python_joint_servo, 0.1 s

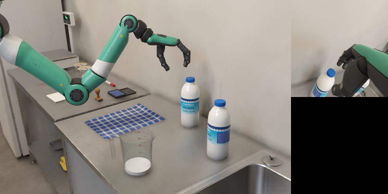R joints 24 40 104 -13 -91 17, 736 -327 1209, 27 -13 -95, 66 -70 29, 64, tips 21 16 153, 34 100 155, 9 100 155. Camera -92 -1353 1587, 50 78 -37, 83 -56 -5
arm.servo_j([0.425, 0.692, 1.822, -0.229, -1.593, 0.293])
arm.gripper.move(0.064)
arm.move_thumb(0.021, 0.016, 0.153)
arm.move_index(0.034, 0.100, 0.155)
arm.move_middle(0.009, 0.100, 0.155)

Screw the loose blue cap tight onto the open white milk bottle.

arm.servo_j([0.421, 0.623, 1.942, -0.235, -1.569, 0.295])
arm.gripper.move(0.070)
arm.move_thumb(0.021, 0.012, 0.153)
arm.move_index(0.034, 0.103, 0.155)
arm.move_middle(0.009, 0.103, 0.155)
